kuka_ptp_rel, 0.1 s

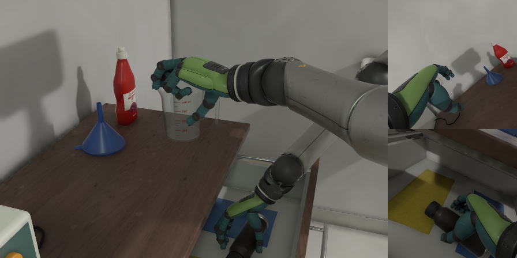R joints 40 -3 -89 50 15 -34 81, 487 164 628, -13 31 -94, 98 19 -7, 72, tips 15 -1 124, 21 85 125, 4 87 125, -13 85 122, -27 88 109. L joints 66 75 -83 124 -8 -47 90, 579 297 1052, 65 0 -76, -76 8 -65, 74, tips 15 -2 124, 24 -91 125, 6 -91 125, -10 -40 66, -21 -39 60. Camera 230 917 1368, 40 -79 -47, -89 -45 -1

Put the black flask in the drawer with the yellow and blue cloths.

R: GRIP(66.9)
R: SET_thumb({thumb_x 0.1, thumb_y 1.8, thumb_z -0.1})
L: GRIP(74.0)
